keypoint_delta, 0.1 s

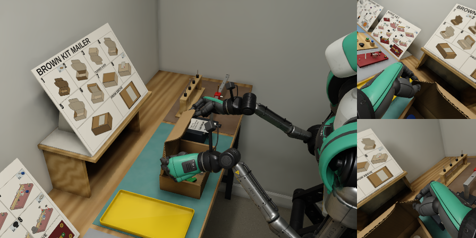R 50 703 1059, -83 48 -27, -32 -1 95, 0, tips 13 44 123, 16 55 125, 7 44 64, -10 41 57, -22 41 52. L -36 707 812, -48 49 73, 83 0 56, 0, tips 13 -42 123, 17 -53 125, 6 -44 63, -10 -42 57, -22 -41 52. Base. Camera 871, 0 56 83, 100 -1 0

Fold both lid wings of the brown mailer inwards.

R505502476490496523495496524t507527486i506471484m500501499r500501499l500500499 L520503517476497486479497482t506472486i506529485m500500499r500500499l500500500 B500500500
